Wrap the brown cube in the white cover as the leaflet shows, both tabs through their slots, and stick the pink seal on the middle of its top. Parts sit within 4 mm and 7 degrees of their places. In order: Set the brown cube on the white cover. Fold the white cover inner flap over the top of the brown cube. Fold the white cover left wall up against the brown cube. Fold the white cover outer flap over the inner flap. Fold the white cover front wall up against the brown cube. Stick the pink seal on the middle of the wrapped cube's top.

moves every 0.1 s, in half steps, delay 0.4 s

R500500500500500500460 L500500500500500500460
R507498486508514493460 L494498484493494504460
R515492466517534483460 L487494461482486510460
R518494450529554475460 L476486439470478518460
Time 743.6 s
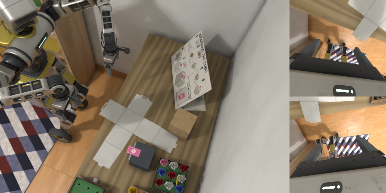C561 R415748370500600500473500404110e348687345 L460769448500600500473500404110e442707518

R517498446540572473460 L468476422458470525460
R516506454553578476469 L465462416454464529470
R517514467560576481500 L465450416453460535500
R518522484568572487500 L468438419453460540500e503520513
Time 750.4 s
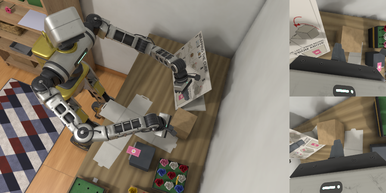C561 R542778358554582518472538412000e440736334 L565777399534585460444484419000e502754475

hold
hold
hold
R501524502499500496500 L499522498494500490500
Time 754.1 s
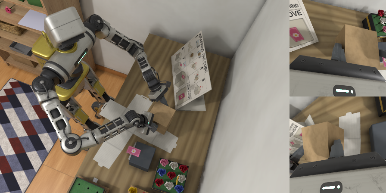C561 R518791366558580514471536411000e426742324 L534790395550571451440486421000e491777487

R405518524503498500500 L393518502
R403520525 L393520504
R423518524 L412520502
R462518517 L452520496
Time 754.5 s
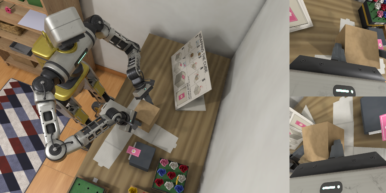C561 R496792369558580513470536411000e411742317 L513792398549571450440486422000e486782491

R492514512 L482516492
R502506511 L492508491
hold
R502500511504498499500
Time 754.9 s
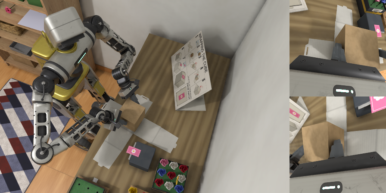C561 R478797372558581512470535411000e397743314 L495796400549572450439486422000e478789492

hold
R503498513
Re508494501
hold
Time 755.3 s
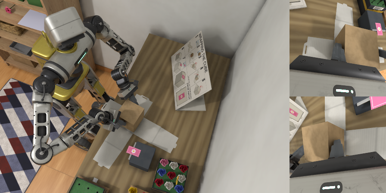C561 R478798372558581512470535411000e396744314 L494798400548572450439486422000e477789492

hold
hold
R500504513504496499500 L489506493498504501500
R497510515507494499500 L485512495501502502500
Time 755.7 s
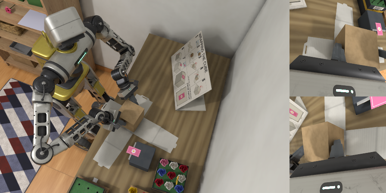C561 R478798372558581512469535412000e396744314 L494798400548572450439486422000e477789492

R498512513 L486512493
R501510510 L491510492
R501504507 L495506497
R497500503 L500502503
R493500495 L504500507e506494516
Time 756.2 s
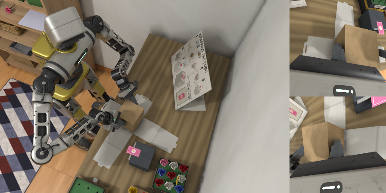C561 R477800372557581514470536412000e396744314 L494799401549572451440487421000e476790492

R492500491 L506500510e507494518
R495500491 L505500509e505496512
hold
hold
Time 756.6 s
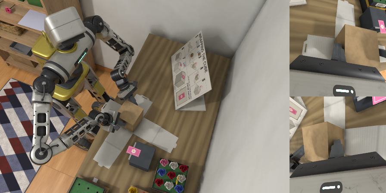C561 R477801372558580516471538412000e394744314 L493800401548572450439486422000e476790494

hold
R485502476494490502500 L497490505489500512500
R471504454490480506510 L491480511478500524500
R466504445487470509509 L486478512477500528500
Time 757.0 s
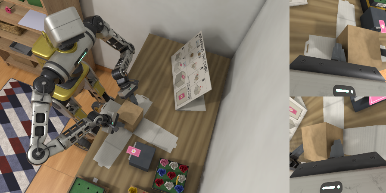C561 R476801371558580516472538412000e392743314 L494800403547572450439486422000e477789496

R466506445484460511505 L489478512477500528500
R466506445480454514500 L491476511477502528500
R463506445479452515506 L489476509477502528500
R463508445477450517500 L485478505477500528500
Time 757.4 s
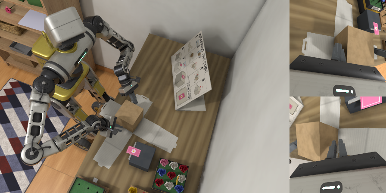C561 R472802364553583518480533408009e387740313 L493798404539572442441471424000e476789500

R465508443477448517506 L484478500477500528500
R466508442477448517500 L484478493477500528500
R465514441477448517507 L482480489475500526500
R465520441478448514500 L478482474475500526500
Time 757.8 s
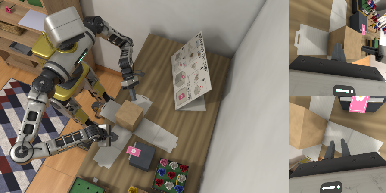C561 R464803352537590521510518402021e379736313 L490792406524567430450446432000e474789508

R465526441478450514506 L476486465478502527500
R465532441477450517500 L485500476487502516500
R468536441477448517506 L495514491
R468538441476448515500e511496498 L500518500
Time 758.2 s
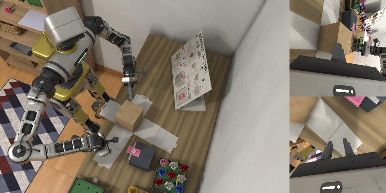C561 R456805339518597516546506412034e378734313 L486788405510557418463426444000e470790512

R469536445478454514500e510498499 L500514500
R484526466487472509500 L500510500
R494520490 L500512500
R499512498
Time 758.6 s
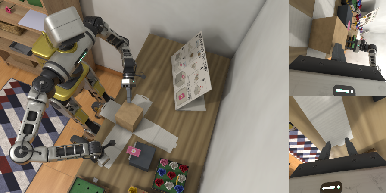C561 R448813326502600504576500435046e379735313 L484789400504551414471418450000e467792511

hold
L500510500
hold
hold
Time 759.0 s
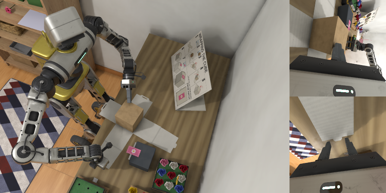C561 R445818320497600495586500450046e381735313 L484789400504550413470418451000e466792512

R500508494
R499516490
R499516493
R500512500500500500492
R503508503
R504502505
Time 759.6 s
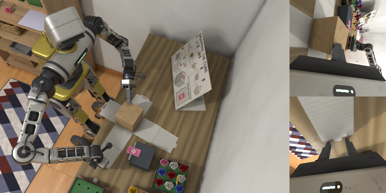C561 R445819319497600495586500449046e381736313 L484790400504550413470418451000e465792512

R504502505
hold
hold
R501502502500500500490
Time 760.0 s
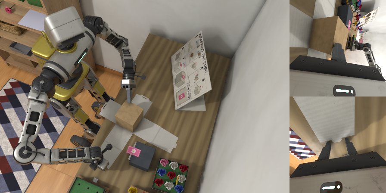C561 R445821319497600495586500450046e382736313 L484790400504550413470418451000e465792512

hold
hold
hold
R500494500
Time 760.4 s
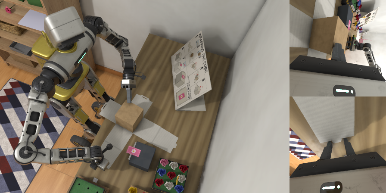C561 R445821319497600495586500449038e382736313 L484790400504550413470418451000e465792512

R501484502
R501468502
R503456503
R505444509
R509436513
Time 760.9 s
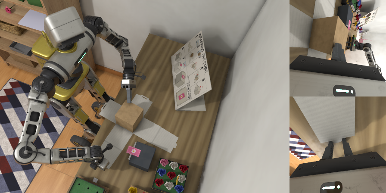C561 R445820319497600495586500450029e382736313 L484790400504550413470418451000e465792512

R513440521497500503500
R515450527491500505500
R515466527488500508497
R511482516487500509500
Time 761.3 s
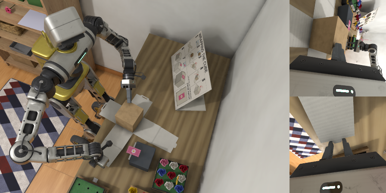C561 R446810320497600495586500449029e380734313 L484790400505550413470418451000e465792512

R504504502488500508500
R494524487491500505511
R482554473
R480578467
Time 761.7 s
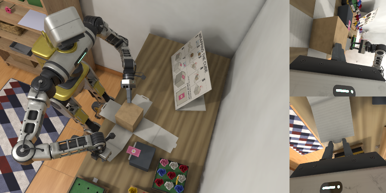C561 R449800325492599487586500450029e384732313 L484790400505550413470418451000e465792512

R482576473e496512501
R491560484
R498538494
R501522502
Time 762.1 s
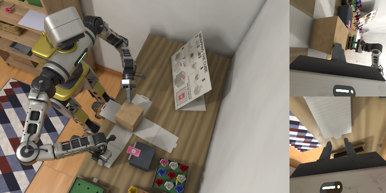C561 R446808322489598482586500450040e386734313 L484790400505550413470418451000e465792512

R503510503
R501504502
hold
hold
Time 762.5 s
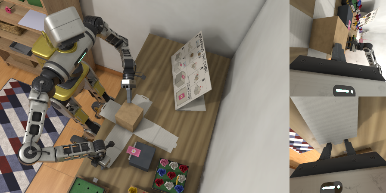C561 R445820319489598482586500450040e386737313 L484790400504550413470418451000e465792512

R500500500500500500487
hold
hold
hold
R501488502
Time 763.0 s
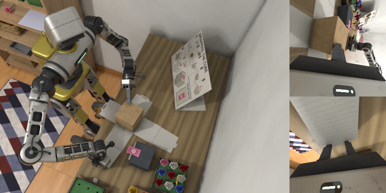C561 R445820319489598482586500450040e387737313 L484790400504550413470418451000e465792512

R501466504
R506442513
R512422524502500499500
R519414534502500499497
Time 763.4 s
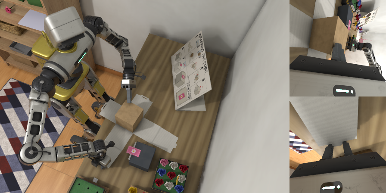C561 R445820319489598482586500450029e387737313 L484790400504550413470418451000e465792512

R526414543503500500500
R533418554503500500500
R538422563e550476500
R539434567503500497500e556474504 Le498500501
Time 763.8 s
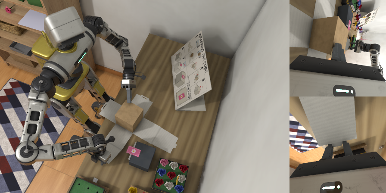C561 R446806323490598482586500450030e385734313 L484790400505550413470418451000e465792512

R540448566e559476507
R531476552515500493510e529494504 Le505500503
R520508533533500483505
R511544519544500475500 L500510500503500500500
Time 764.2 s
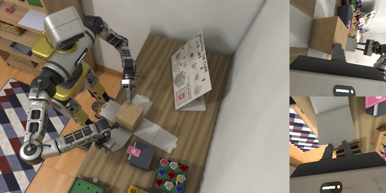C561 R454788335491598483586500450030e392730313 L484790400505550413470418451000e465792512

R511570516548500472500
R511578516542500475500
R511574516533500480500
R515542524516500489500
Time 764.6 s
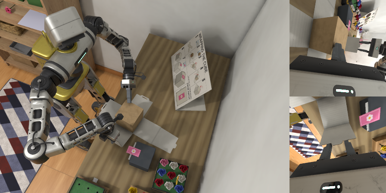C561 R459786345500600500586500450040e397728313 L484790400504550413470418451000e466792512

R523492536499500498500
R530458551484500509500e571488503
R536448561475500516500e606478510
R540452568470500518500e629474524
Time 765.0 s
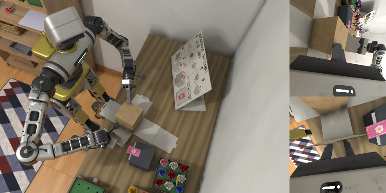C561 R462801349515595527586500450035e386735313 L484790400505549413471418452000e466792512

R541462573469500519500e640470541
R539472567473500515500e624478549
R534480555484500509500e591486548
R526488543491500505500e561488537
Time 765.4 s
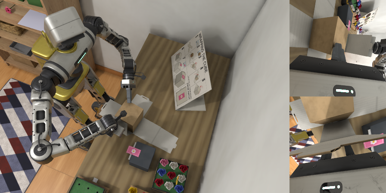C561 R469792361508599514587500450035e400733314 L484790400504549413471418452000e466792512

R520494533494500502500
R513498521497500503500 L500508500
R508502512497500503500 L500504500
R504504505 L500498500
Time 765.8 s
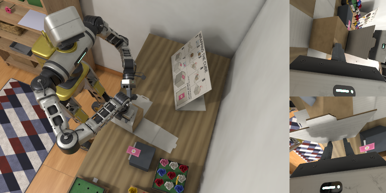C561 R477787374498600497586500450035e426728323 L484790400504549413471418452000e466792512

R501504502 L500494500
L501492507
R500502500 L504492520
R501502502 L510496539
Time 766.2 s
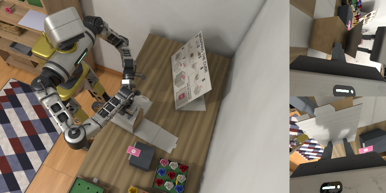C561 R479786379496600494586500450035e433727328 L484789400504550413471418451000e466792512

L517500557
R500506503 L528514560510500494500
R501512504 L544538552528500487500
R503514503 L556554544541502481500
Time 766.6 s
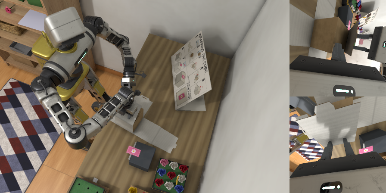C561 R479787379496600494586500450035e433727328 L484788403504550414471418451000e467791513

R501516502 L558558543546502477500
R501516502 L554556541546500477500
R501514502 L548556538544500478500
R501510502 L544554533544502478500
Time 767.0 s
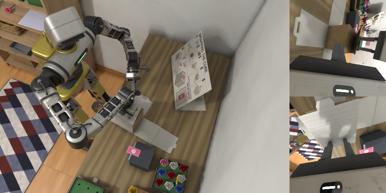C561 R480788379496600494586500450035e434728329 L492793415508562422465428440000e468784524

R500508500 L540552531546502477500
R500508500 L538550528546500477500
L536548527544500478500
R499508498 L527536522533500483500
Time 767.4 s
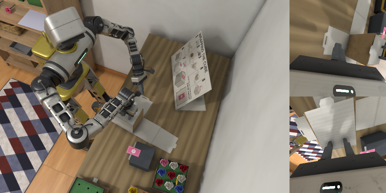C561 R480791380497600494586500450035e434730329 L503806424520582446454459421000e475781522

L513518512516500491500
hold
hold
hold
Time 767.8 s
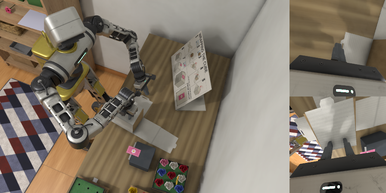C561 R480791380497600494586500450035e435730329 L512817430535590475450495414000e480781515

L498512494
L495520488
L494516487
L497506490
L495502488500502500500
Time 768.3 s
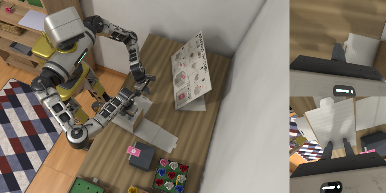C561 R480791380497600494586500450035e434730329 L512818431537590479450500414000e481781513

L493502485
L494500490
L495498491
L496488493
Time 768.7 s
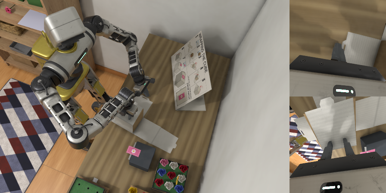C561 R480791380497600494586500450035e434730329 L512820429537590479450500413000e480782511

L496478493
L495466491
L492456488
L489450484
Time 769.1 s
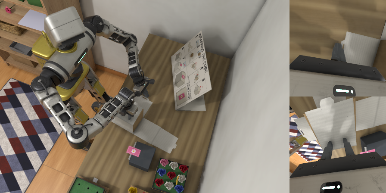C561 R480791380497600494586500450035e434730329 L511820428537590480450501414000e480783510

L490456485
L500488500
L510526515
L513554521
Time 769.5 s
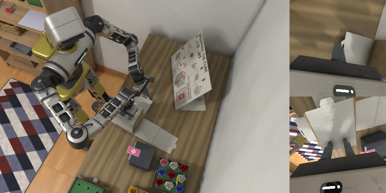C561 R480791380497600494586500450035e434730329 L510813427537590479450501414000e482782508

L510564515
L504544507
L503516503
hold
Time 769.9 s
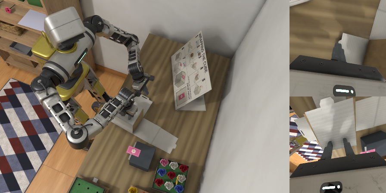C561 R480791380497600494586500450035e434730329 L510811427537590479449500414000e483781508

hold
L500500500
Le504494502
hold
